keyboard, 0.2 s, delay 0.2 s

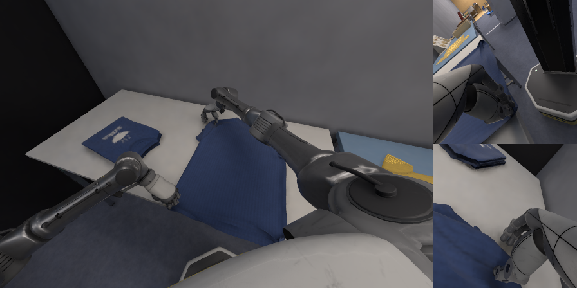R -39 619 741, 0 100 0, -92 -1 39, 48, tips 13 19 134, 25 83 135, 6 83 135, -11 84 132. L -188 615 223, 1 100 0, -93 1 36, 0, tips 18 -45 134, 27 -54 136, 8 -50 135, -11 -52 132. Base. Head -22 48. Camera 641, 0 75 67, 100 0 0

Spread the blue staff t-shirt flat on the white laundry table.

R> x9 thumb 1 1 1 index 0 -2 0 middle 0 -2 0 ring 0 -2 0
